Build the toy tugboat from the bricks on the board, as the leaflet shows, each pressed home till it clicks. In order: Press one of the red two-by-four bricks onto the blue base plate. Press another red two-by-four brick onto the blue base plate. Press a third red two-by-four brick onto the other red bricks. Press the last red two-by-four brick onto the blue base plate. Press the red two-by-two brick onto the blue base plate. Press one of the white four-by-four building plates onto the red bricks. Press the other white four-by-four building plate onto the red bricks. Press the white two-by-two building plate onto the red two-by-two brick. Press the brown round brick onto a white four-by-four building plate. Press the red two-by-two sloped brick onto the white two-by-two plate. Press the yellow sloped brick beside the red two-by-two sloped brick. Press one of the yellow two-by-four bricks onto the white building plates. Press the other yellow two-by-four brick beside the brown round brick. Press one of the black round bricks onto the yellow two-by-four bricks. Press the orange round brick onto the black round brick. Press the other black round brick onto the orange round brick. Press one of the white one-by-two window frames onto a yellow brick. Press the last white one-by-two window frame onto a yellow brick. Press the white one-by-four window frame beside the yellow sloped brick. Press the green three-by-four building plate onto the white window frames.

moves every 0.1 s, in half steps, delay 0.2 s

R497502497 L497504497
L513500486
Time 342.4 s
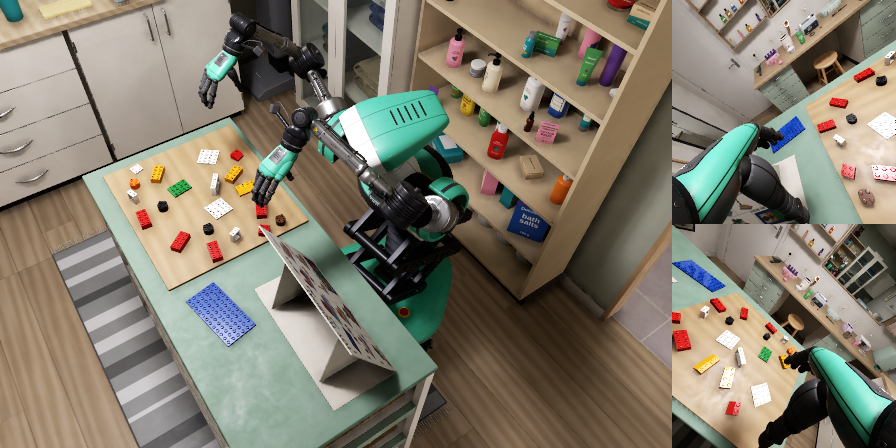C551 R417788606500600500426500433096t515488623i521606624m504606625r487607622l472604602e474798662 L461790513500600500574500567096t515512623i521394624m504394625r487393622l472396602e542778484

L539498467
L564496447
L580494437e586496450
L587494431e594500451
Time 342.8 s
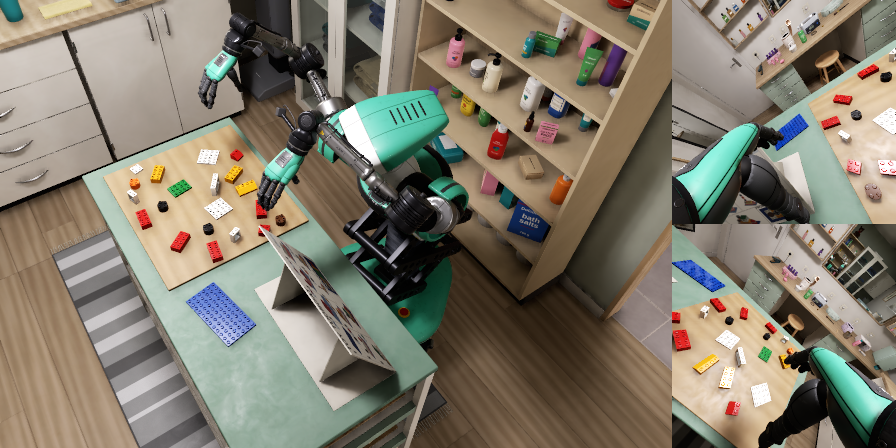C551 R417788606500600500426500433096t515488623i521606624m504606625r487607622l472604602e474798662 L467789508500600499574500567096t515512623i521394624m504394625r487393622l472396602e546778480

L589492430e594506456
L588494428e593512462
L588494428e593516468
L588494428e593520475
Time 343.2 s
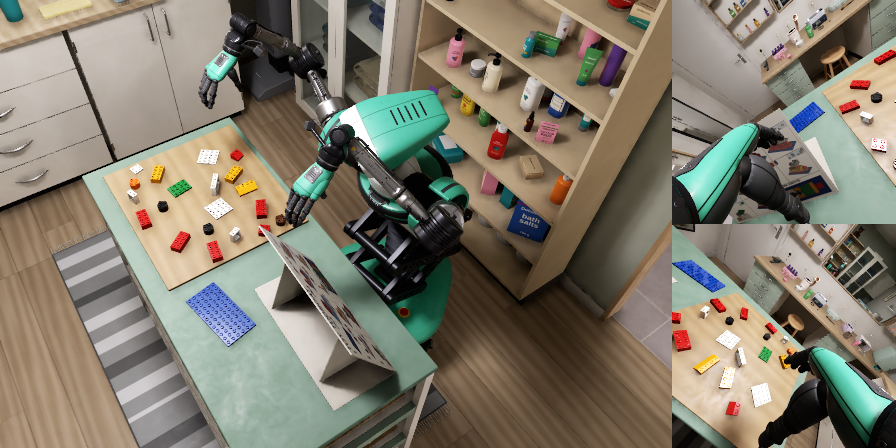C551 R417788605500600500426500433096t515488623i521606624m504606625r487607622l472604602e474798663 L486787494499600499574501567096t515512623i521394624m504394625r487393622l472396602e562782468

L589492430e590522481
L589492430e588526486
L589492430e585528491
L588494428e582530496
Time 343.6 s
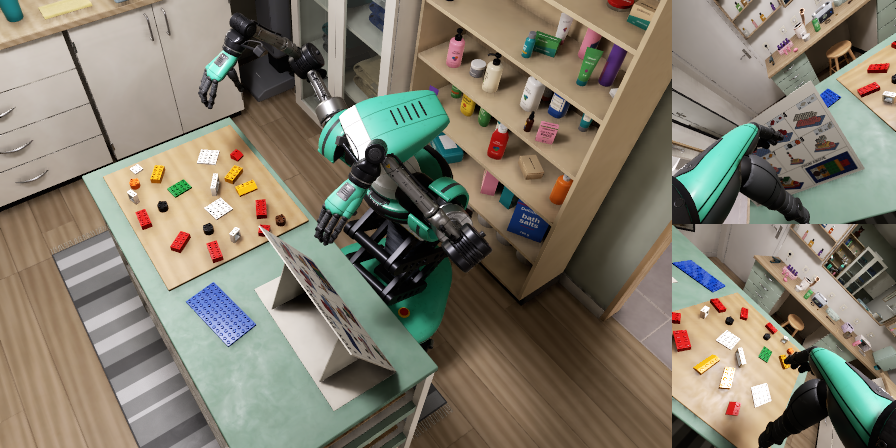C551 R417788605500600500426500433096t515488623i521606624m504606625r487607622l472604602e474798663 L506786478499600499574501567096t515512623i521394624m504394625r487393622l472396602e580788460

L587494431e577528502
L573494441e564522505
L554496454
L531500471
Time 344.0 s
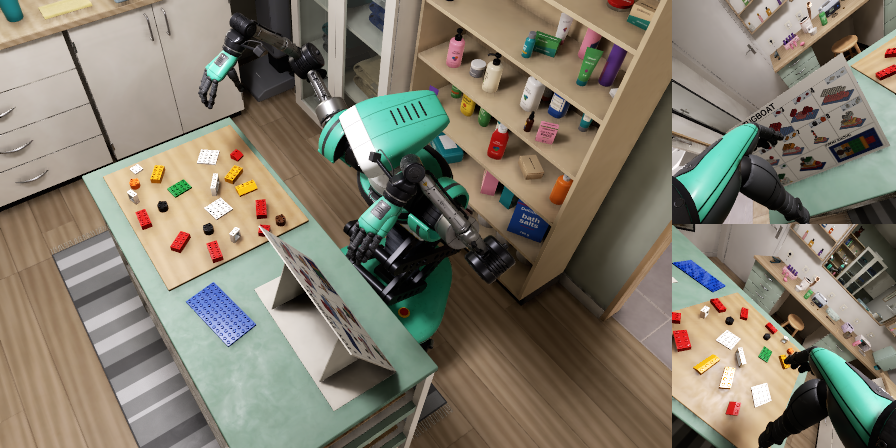C551 R417788605500600500426500433096t515488623i521606624m504606625r487607622l472604602e474798662 L526784463500600500574501567096t515512623i521394624m504394625r487393622l472396602e596797457

hold
hold
hold
L498500499
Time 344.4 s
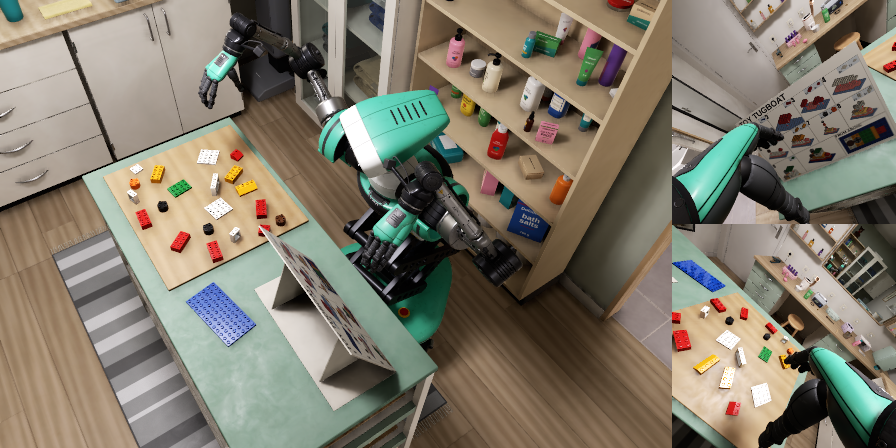C551 R417788605500600500426500433096t515488623i521606624m504606625r487607622l472604602e474798663 L532783458500600499574500567096t515512623i521394624m504394625r487393622l472396602e601800457

hold
hold
L495502495
hold
hold
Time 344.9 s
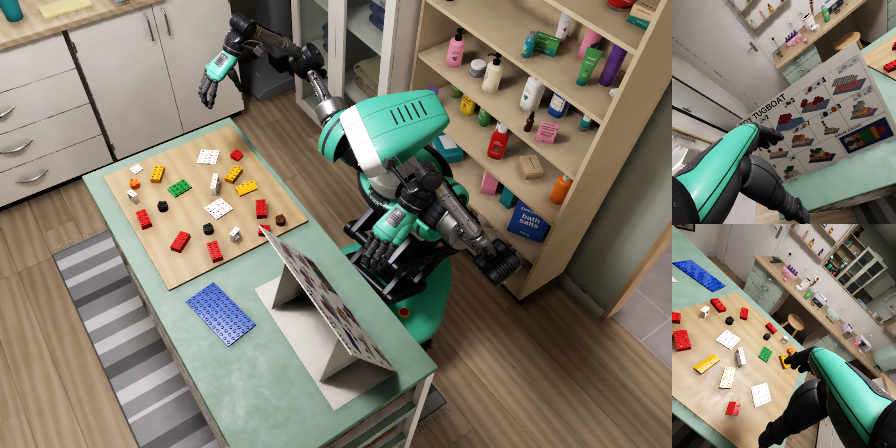C551 R417788605500600500426500433096t515488623i521606624m504606625r487607622l472604602e474798663 L532783458500600499574500567096t515512623i521394624m504394625r487393622l472396602e601800457

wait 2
Rr500498500
Ri501500500m501500500r500475500l501490505
Ri502500500m502500500r501445484l504460505
Rr502441459l507438483
Rr502462446l506448457
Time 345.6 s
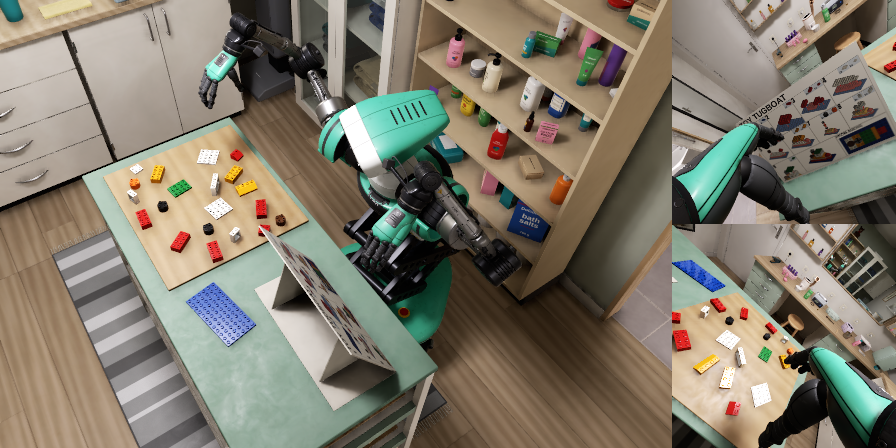C551 R417788605500600500426500433096t515488623i521606624m504606625r487600622l472602603e474798663 L531783458500600499574500567096t515512623i521394624m504394625r487393622l472396602e601800457

Ri501500500r501487462l503476456
Rr501498484l500498475
Rr501500496l500501491
R498504492500498500500t500503501i500494501m500497500l501500496
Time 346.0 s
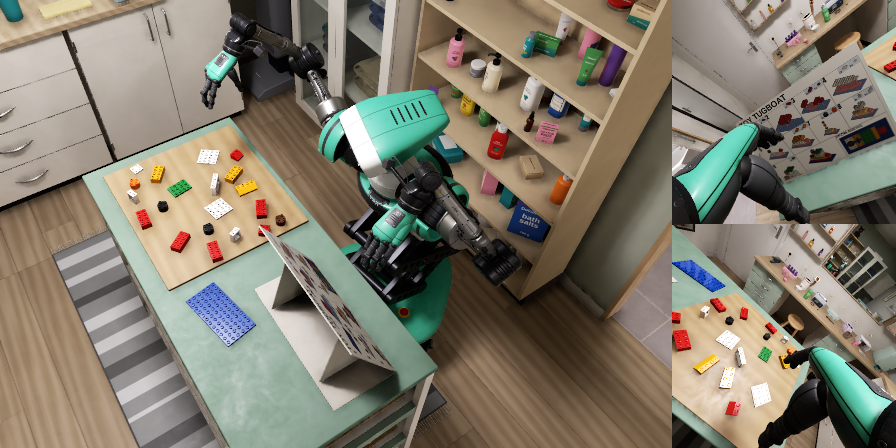C551 R417788605500600500426500433096t515488623i523606624m506606625r489540570l479538570e474798663 L531783458500600499574500567096t515512623i521394624m504394625r487393622l472396602e601800457

R496516472500492500500t500509501i500492501m500491500
R494530448500482500500t500511501i500493501m500488500
R493544423502474499500t500506500i500495500m500495500
R493554407502470499500t500504500i500496500m500495500
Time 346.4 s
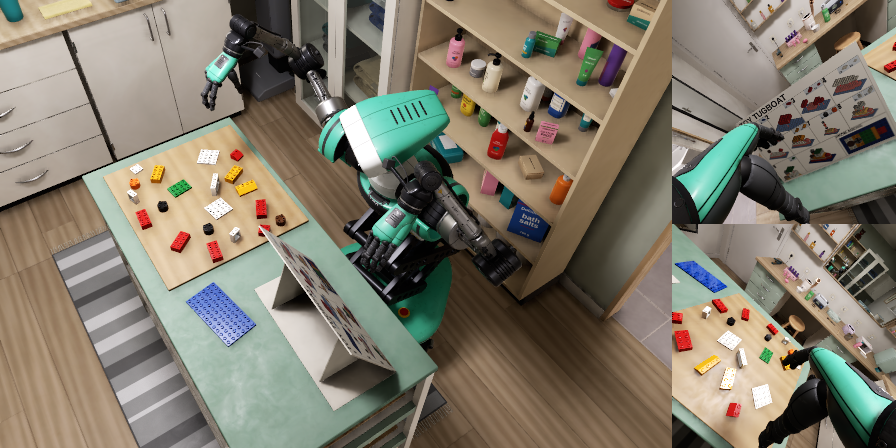C551 R417790603500600500428500431095t515491624i524600625m506603625r490540566l479539560e473799662 L532783458500600499574500567096t515512623i521394624m504394625r487393622l472396602e601800457

R493558400500466500500t500505501r500500499l500500499
R495558400498466501500t500515501i500493501m500492500r500500497l500500498
R498558401498466499500t500504500i500499500m500499500r499500500l500500499
R503558404498466499500t500497499l500500501
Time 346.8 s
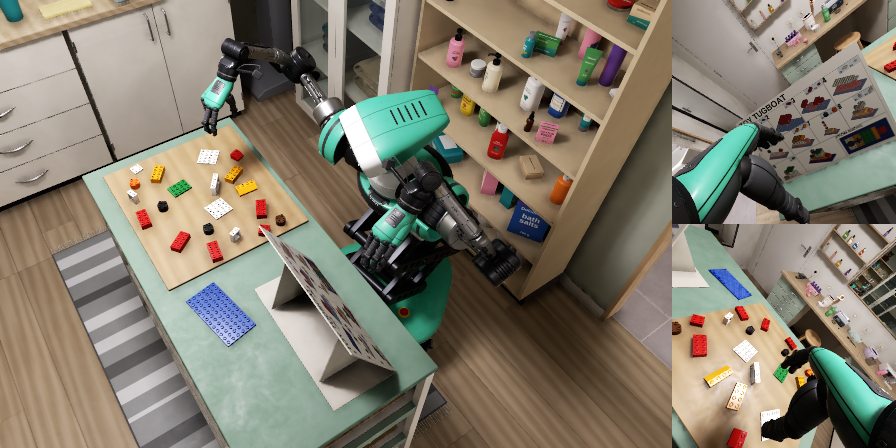C551 R417801585500600501445501417079t515500624i523594625m506594625r491540566l479539560e466800659 L531783458500600499574500567096t515512623i521394624m504394625r487393622l472396602e601800457

R515558411498466501500l500500501
R529556417498466501500
R544556428498466501500t500498500
R557556435498466501500
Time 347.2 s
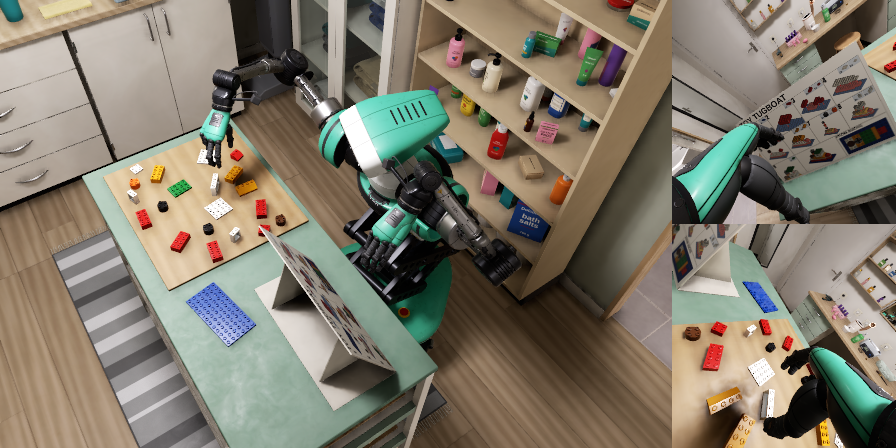C551 R419814566500600501468501405075t515502624i524593626m506593625r490540566l479539560e460798652 L531783458500600499574500567096t515512623i521394624m504394625r487393622l472396602e601800457

R569554442498466499500
R575556448499466498500
R573556455500468500500
R562554460498474501500
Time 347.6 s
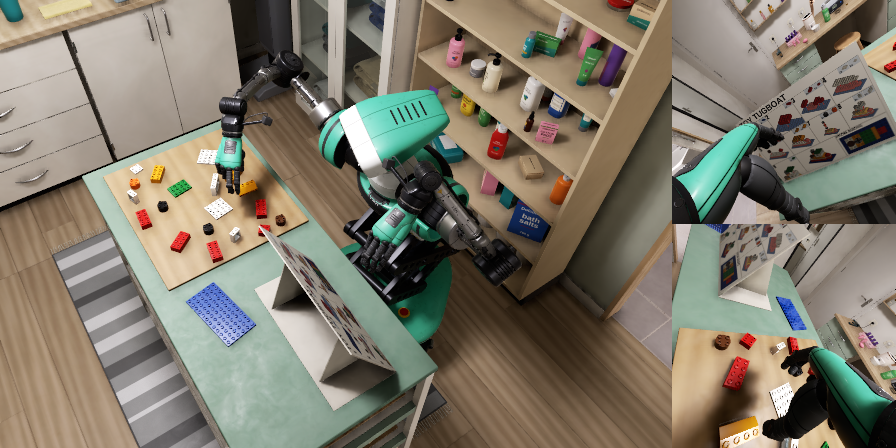C551 R432826552500600501493501400078t515500624i524593626m506593625r490540566l479539560e457797649 L531783458500600499574500567096t515512623i521394624m504394625r487393622l472396602e601800457

R538548473498484499500
R515540486e506524523
R500522494
hold
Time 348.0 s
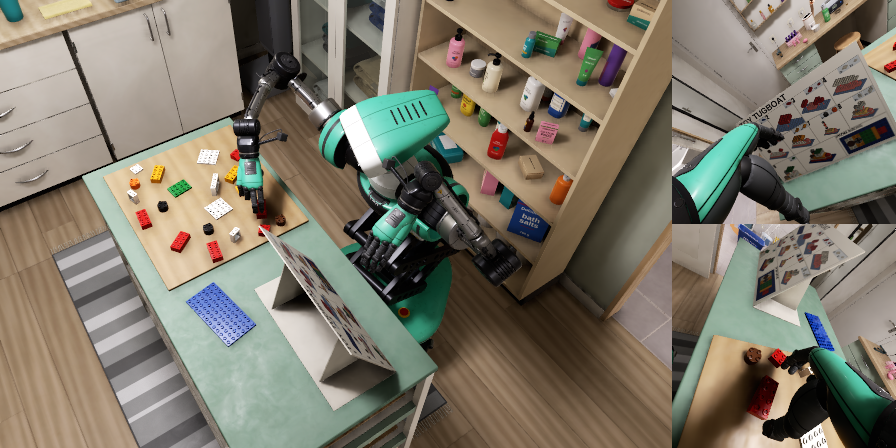C551 R445837545500600501512501401078t515500624i524593626m506593625r490540566l479539560e454797646 L532783458500600499574500567096t515512623i521394624m504394625r487393622l472396602e601800457

R496500495
hold
hold
hold
hold
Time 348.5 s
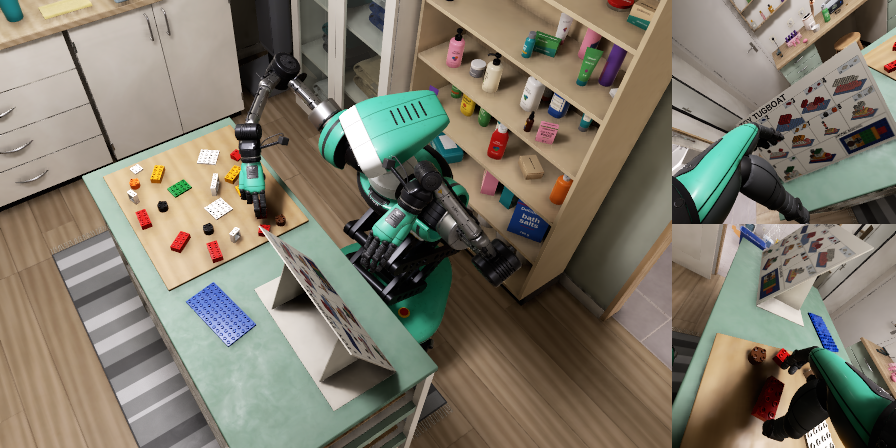C551 R446840544500600500513500401078t515500624i524593626m506593625r490540566l479539560e455797646 L531783458500600499574500567096t515512623i521394624m504394625r487393622l472396602e601800457

hold
R494502493
R493504491
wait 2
R497502497t500501500m501499500
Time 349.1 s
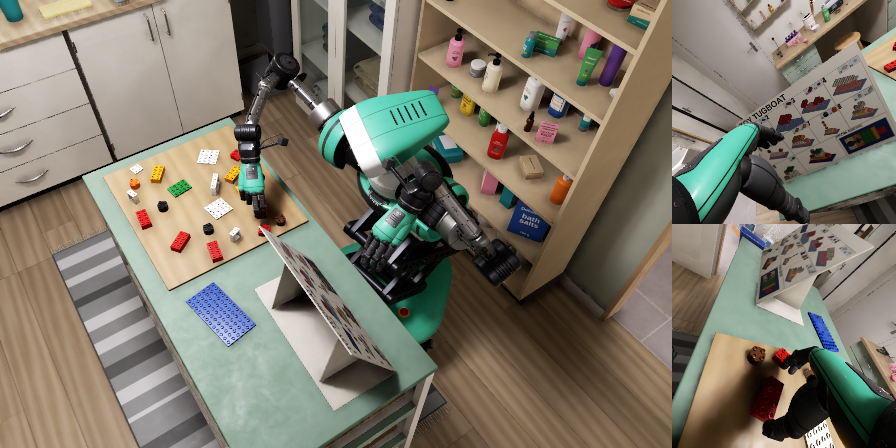C551 R445840544500600500513500401078t515500624i524593626m506593625r490540566l479539560e454797646 L531783458500600499574500567096t515512623i521394624m504394625r487393622l472396602e601800457

R498514499i500499500
R496526501500498500500
R496530499
R497524497
R496514495
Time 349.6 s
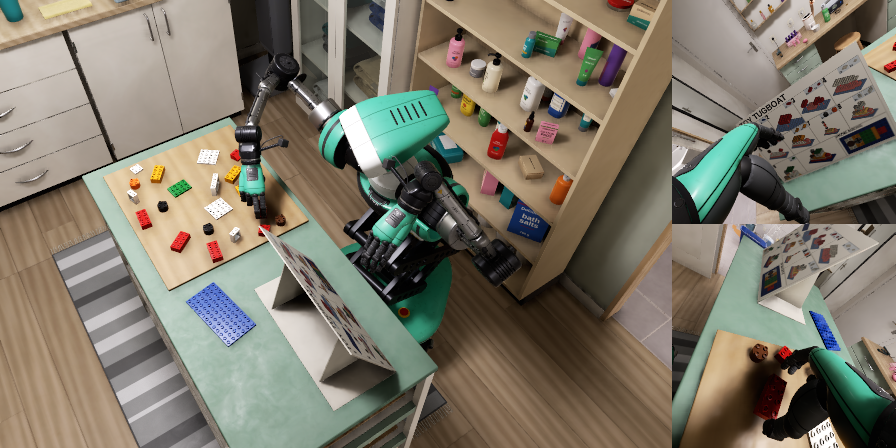C551 R446843545500600500513500401076t515501624i523592626m507592625r490540566l479539560e454799647 L532783458500600499574500567096t515512623i521394624m504394625r487393622l472396602e601800457

R496506495
hold
hold
hold
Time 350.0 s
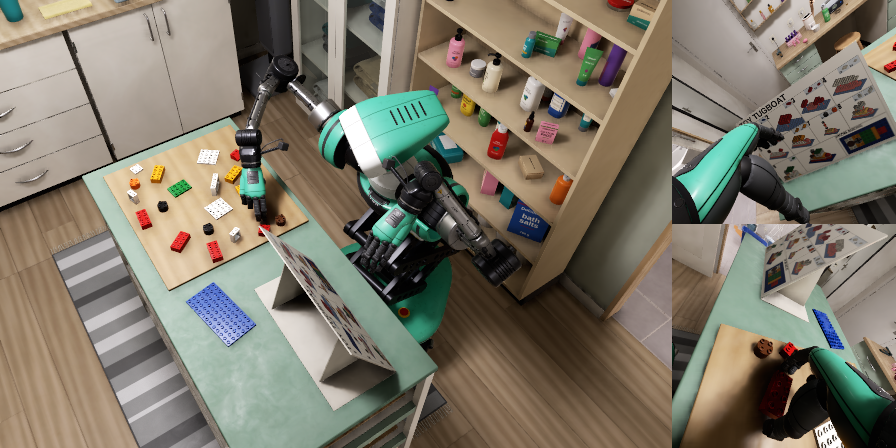C551 R446846545500600500514500401076t515501624i523592626m507592625r490540566l479539560e454801647 L532783458500600499574500567096t515512623i521394624m504394625r487393622l472396602e601800457

R496504493
R496506493
R494508493
R494508493
R496508493
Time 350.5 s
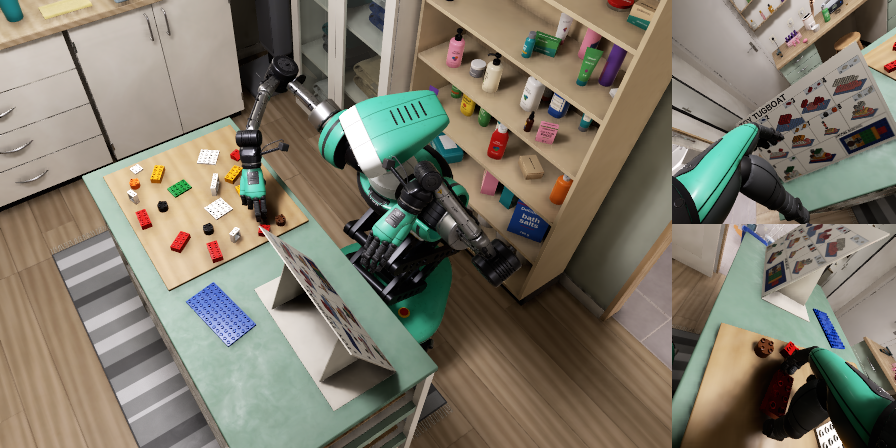C551 R446847545500600500514500401076t515501624i523592626m507592625r490540566l479539560e454801647 L532783458500600499574500567096t515512623i521394624m504394625r487393622l472396602e601800457

R496508495
R496508495
R496502493m499500500 L498504499
L497504497
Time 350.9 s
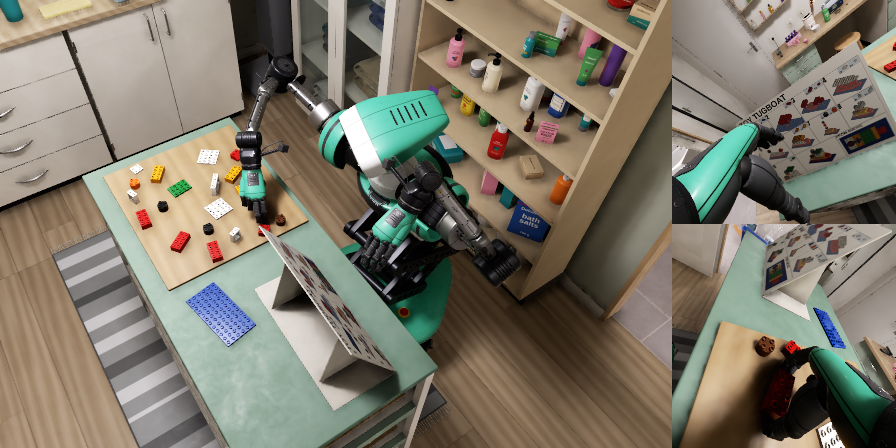C551 R446848545500600499514499401076t515501624i523592626m507593625r490540566l479539560e453802647 L532783458500600499574500567096t515512623i521394624m504394625r487393622l472396602e601800457

hold
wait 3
R496500495 L498502499
R496492495
R496484493502500499500
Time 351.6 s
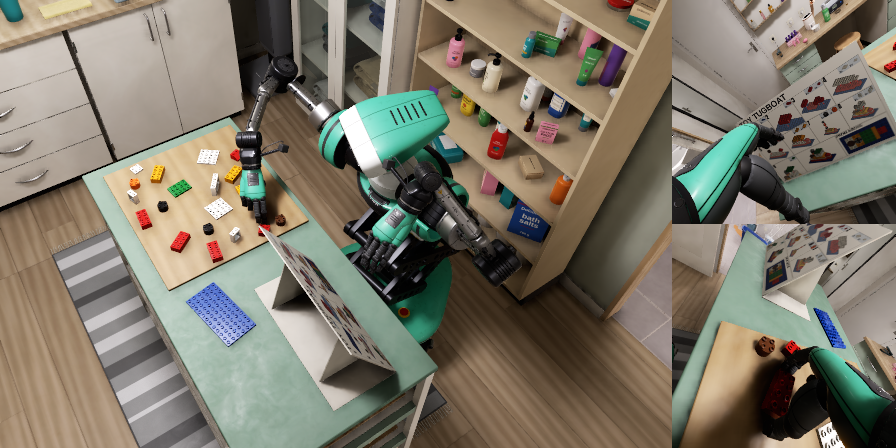C551 R446848545500600500514500401076t515501624i523592626m506592625r490540566l479539560e453801647 L532783458500600499574500567096t515512623i521394624m504394625r487393622l472396602e601800457

R496486493
hold
R496500493499500498500
R496502493
